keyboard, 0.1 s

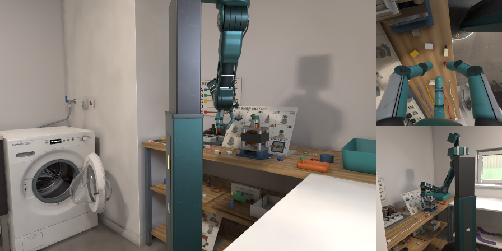R 200 143 1343, -8 99 -11, -99 -9 -13, 34, tips 0 -25 152, 22 13 152, -21 12 152. Base. Camera 296, 0 10 99, 100 0 0

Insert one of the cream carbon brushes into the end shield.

> a8 f14 s6 i2 e1 l1
